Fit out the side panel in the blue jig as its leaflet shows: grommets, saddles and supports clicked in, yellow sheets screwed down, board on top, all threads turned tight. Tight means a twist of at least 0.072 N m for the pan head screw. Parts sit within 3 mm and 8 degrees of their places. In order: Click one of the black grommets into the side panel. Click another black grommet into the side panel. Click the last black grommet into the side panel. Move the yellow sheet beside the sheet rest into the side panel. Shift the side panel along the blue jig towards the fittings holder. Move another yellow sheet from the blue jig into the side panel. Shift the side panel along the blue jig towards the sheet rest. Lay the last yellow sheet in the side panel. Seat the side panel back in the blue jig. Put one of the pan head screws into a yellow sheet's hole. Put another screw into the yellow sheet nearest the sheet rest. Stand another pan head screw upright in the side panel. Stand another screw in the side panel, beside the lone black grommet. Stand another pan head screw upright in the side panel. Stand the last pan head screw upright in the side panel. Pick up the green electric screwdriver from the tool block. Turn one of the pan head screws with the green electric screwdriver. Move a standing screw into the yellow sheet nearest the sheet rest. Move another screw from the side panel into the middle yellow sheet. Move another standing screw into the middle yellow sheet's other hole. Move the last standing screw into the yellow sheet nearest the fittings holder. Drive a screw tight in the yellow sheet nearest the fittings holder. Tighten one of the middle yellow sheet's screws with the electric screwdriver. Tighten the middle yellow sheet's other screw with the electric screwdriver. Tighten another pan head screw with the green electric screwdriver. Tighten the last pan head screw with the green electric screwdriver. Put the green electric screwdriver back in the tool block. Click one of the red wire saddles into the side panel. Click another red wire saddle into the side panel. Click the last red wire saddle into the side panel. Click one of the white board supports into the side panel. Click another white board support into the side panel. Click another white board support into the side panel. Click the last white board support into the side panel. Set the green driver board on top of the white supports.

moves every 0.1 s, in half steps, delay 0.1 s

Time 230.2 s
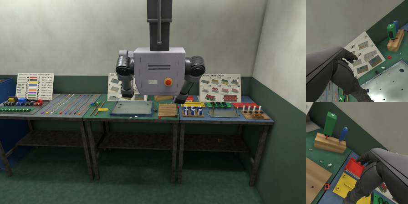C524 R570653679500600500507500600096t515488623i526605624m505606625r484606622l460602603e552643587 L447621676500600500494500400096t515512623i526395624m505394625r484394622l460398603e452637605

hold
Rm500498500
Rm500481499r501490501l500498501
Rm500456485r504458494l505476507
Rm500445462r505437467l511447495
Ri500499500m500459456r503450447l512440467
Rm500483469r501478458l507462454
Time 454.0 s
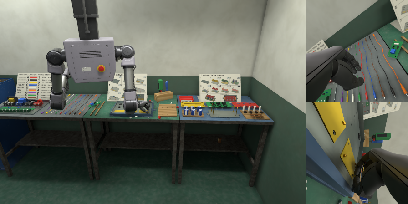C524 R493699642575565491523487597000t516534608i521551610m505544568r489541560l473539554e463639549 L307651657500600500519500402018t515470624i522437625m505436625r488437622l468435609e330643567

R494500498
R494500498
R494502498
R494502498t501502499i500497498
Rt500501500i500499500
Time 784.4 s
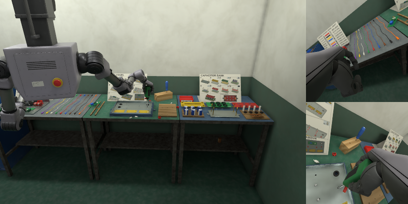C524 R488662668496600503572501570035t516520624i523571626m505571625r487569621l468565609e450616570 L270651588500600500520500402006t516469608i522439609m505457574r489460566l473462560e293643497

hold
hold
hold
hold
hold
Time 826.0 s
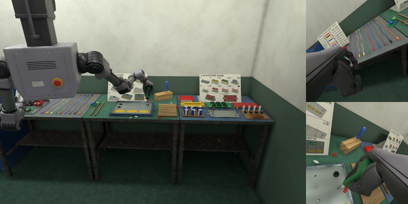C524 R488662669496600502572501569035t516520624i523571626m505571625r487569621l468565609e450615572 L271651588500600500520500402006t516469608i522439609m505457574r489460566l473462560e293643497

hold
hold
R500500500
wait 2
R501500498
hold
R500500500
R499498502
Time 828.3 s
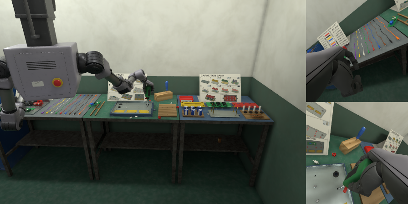C524 R488661669496600502572502570035t516520624i523571626m505571626r487569621l468565609e450615571 L270651588500600500520500402006t516469608i522439609m505457574r489460566l473462560e293643497

R500502500
hold
R500502500
hold
hold
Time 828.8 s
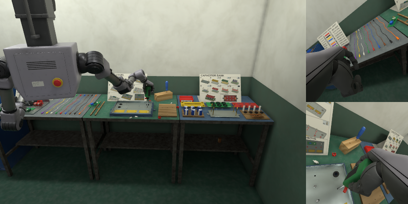C524 R488662669496600502572502569035t516520624i523571626m505571625r487569621l468565609e450615571 L270651588500600500520500402006t516469608i522439609m505457574r489460566l473462560e293643497

hold
hold
R498500499
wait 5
R500498500
hold
R502496501
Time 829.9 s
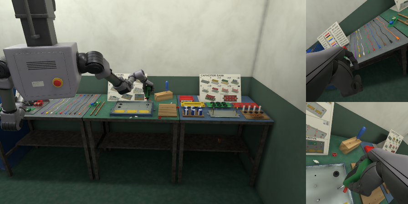C524 R488662668496600502572502570035t516520624i523571626m505571625r487569621l468565609e450615571 L270651588500600500520500402006t516469608i522439609m505457574r489460566l473462560e293643497

R502494501
hold
R504496501
hold
R504496501
hold
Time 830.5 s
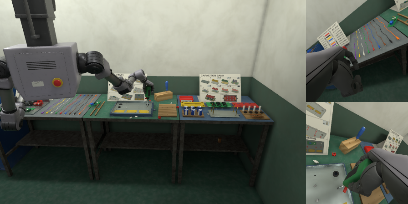C524 R488662668496600502572501570035t516520624i523571626m505571626r487569621l468565609e450615571 L270651588500600500520500402006t516469608i522439609m505457574r489460566l473462560e293643497

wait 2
R499498502
R499500502
hold
R502502501
hold
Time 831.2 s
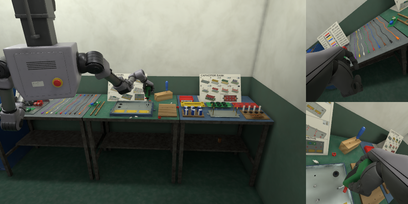C524 R488662668496600502572501570035t516520624i523571626m505571626r487569621l468565609e450615571 L270651588500600500520500402006t516469608i522439609m505457574r489460566l473462560e293643497

R500502500
hold
hold
hold
hold
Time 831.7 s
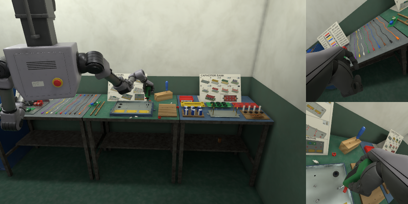C524 R488662668496600502572502569035t516520624i523571626m505571626r487569621l468565609e450615571 L270651588500600500520500402006t516469608i522439609m505457574r489460566l473462560e293643497

R499502498
hold
hold
R500500500
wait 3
R500498500
R500496500
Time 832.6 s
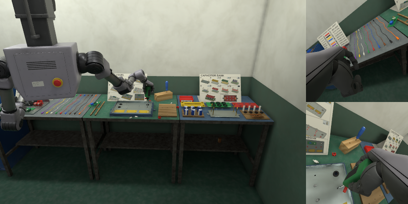C524 R488662668496600502572501570035t516520624i523571626m505571626r487569621l468565609e450615571 L270651588500600500520500402006t516469608i522439609m505457574r489460566l473462560e293643497

hold
R501494502
hold
R504496501
hold
hold
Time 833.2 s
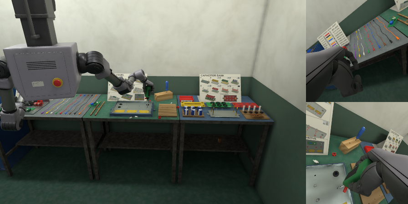C524 R488661668496600502572501570035t516520624i523571626m505571626r487569621l468565609e450615571 L270651588500600500520500402006t516469608i522439609m505457574r489460566l473462560e293643497

R502496501
hold
hold
hold
R501500502
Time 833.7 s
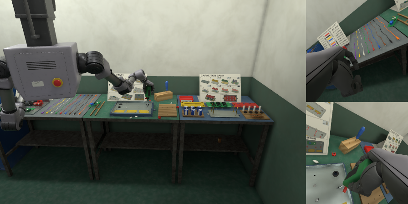C524 R488661668496600502572501570035t516520624i523571626m505571626r487569621l468565609e451615571 L270651588500600500520500402006t516469608i522439609m505457574r489460566l473462560e293643497

R502502501
R500502500
R500502500
hold
R500502500
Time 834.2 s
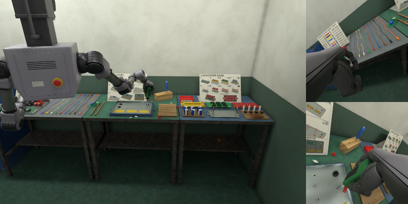C524 R489662668496600503572501569035t516520624i523571626m505571626r487569621l468565609e451615571 L270651588500600500520500402006t516469608i522439609m505457574r489460566l473462560e293643497

hold
hold
hold
hold
hold
